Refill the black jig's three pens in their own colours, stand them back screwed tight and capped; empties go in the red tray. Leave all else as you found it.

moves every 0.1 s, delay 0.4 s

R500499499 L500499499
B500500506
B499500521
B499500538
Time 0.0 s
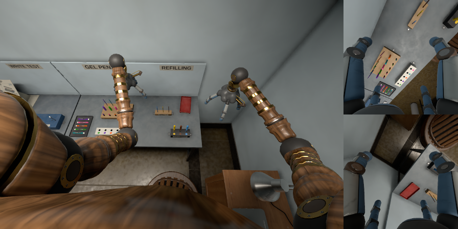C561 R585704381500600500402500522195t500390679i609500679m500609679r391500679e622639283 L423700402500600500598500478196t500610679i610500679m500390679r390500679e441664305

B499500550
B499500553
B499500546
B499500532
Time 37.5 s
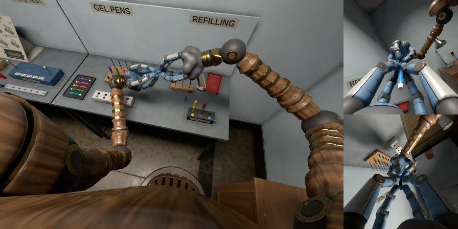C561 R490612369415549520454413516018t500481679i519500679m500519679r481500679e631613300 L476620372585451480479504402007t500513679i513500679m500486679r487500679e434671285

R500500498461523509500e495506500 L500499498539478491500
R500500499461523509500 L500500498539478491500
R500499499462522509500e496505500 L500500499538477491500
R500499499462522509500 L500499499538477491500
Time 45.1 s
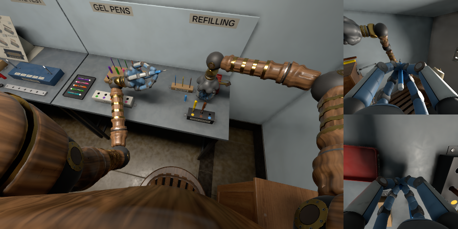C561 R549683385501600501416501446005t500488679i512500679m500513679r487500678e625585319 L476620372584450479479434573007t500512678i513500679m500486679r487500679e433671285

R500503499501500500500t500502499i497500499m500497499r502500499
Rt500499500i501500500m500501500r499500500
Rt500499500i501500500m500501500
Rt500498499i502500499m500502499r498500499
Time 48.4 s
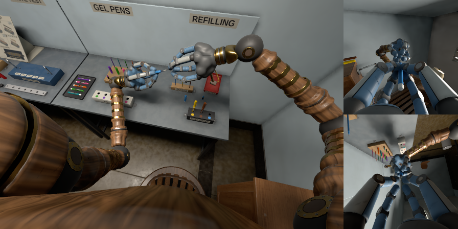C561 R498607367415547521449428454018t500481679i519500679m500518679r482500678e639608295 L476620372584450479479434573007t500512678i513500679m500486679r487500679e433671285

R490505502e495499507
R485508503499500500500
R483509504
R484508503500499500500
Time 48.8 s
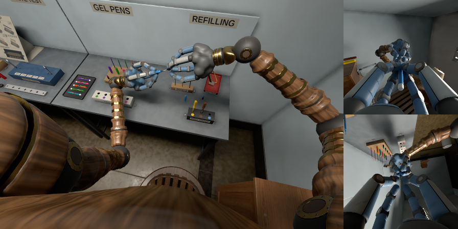C561 R498608367414547521449428454018t500481679i519500679m500518679r482500678e638609295 L476620372584450479479434573007t500512678i513500679m500486679r487500679e433671285

R489506502t500503500i497500500m500498500r502500500
R495503500t500505500i495500500m500495500r504500500
R499500499t500505500i495500500
Rt500506500i494500500m500495500r504500501
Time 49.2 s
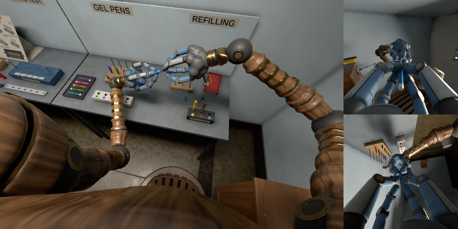C561 R492611368414547520449427454018t500481679i519500679m500518679r482500678e634609299 L476620372584450479479434573007t500512678i513500679m500486679r487500679e433671285

Rt500505500i494500500m500495500r504500501
Rt500506500i494500500m500495500r505500500
R501498499t500506499i493500499m500494499r507500499
R507495497t500503499i497500499m500497499
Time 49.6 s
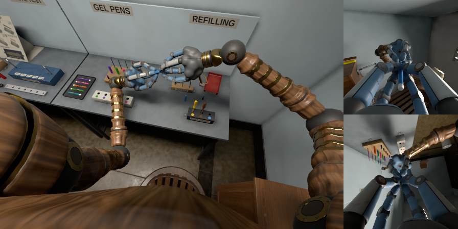C561 R489613369414547520450427454008t500486679i514500679m500514679r485500679e633610300 L476620372584450479479434573007t500512678i513500679m500486679r487500679e433671285

R515491495t500505496i493500495m500492495r506500496
R526485492t500507495i489500493m500489493r509500494e516492486
R535479490r508500495
R540476489r508500495
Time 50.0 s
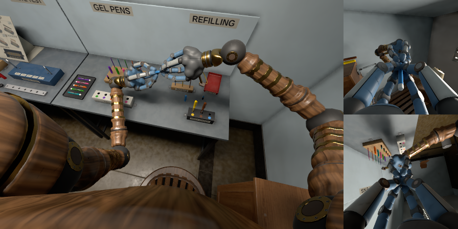C561 R490612369414547520449427454002t500490680i510500681m500512681r488500680e634610299 L476620372584450479479434573007t500512678i513500679m500486679r487500679e433671285

R542478491499500499500t500507496i489501494m500489494r509500495
R544488501500500494500t500508496i488501493m500488493r510500494e519482485 Lt500494497i488498494m500510495r514500492
R544500513501500489500i487501493m500487493r511500494e516473494
R540514526501501484500e510469505
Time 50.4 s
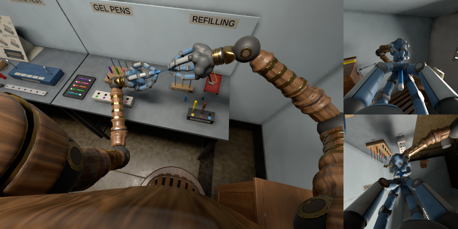C561 R505604365414547521449427454001t500491679i510500680m500511679r489500679e642607291 L476620372584450479479434573007t500512678i513500679m500486679r487500679e433671285

R535525535501502481500t500508495e503466515
R532530538502502479500e499467519
R531531538502502478500e496468521
R531531537502502478500e493467523
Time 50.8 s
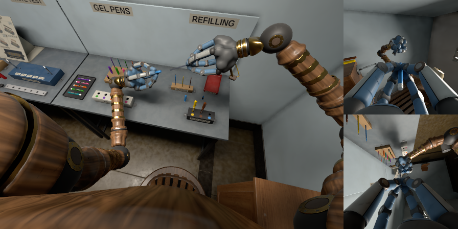C561 R524604371422559522438436454000t500491679i509500680m500511679r489500679e649597287 L476620372584450479479434573007t500512678i513500679m500486679r487500679e432671285

R531531537502503478500e490468524
R532531537502503478500
R532531538503502478500
R531531538503502478500e480480527
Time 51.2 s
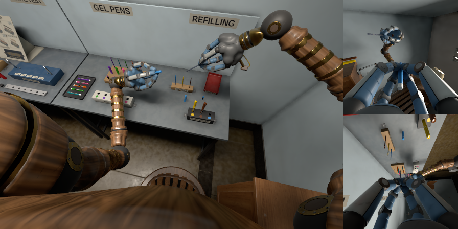C561 R538617386441577525423456454000t500491679i509500680m500511679r489500679e648583295 L476620372584450479479434573007t500512678i513500679m500486679r487500679e432671285

R531532537502503478500e477481528
R531532537503503478500e473485530
R530532537503502478500
R527534533502502480500
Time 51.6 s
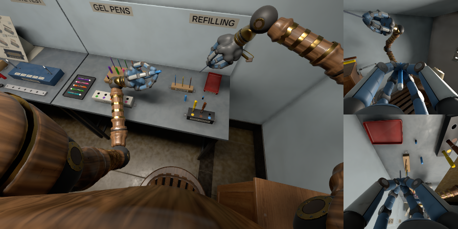C561 R553631403469591528412484455000t500491679i509500680m500511679r489500679e642573305 L476620372584450479479434573007t500512678i513500679m500486679r487500679e432671285

R522535526502502484500
R513530515502501490500
R505521505e489508508
R500510500 Li487499492m500511494
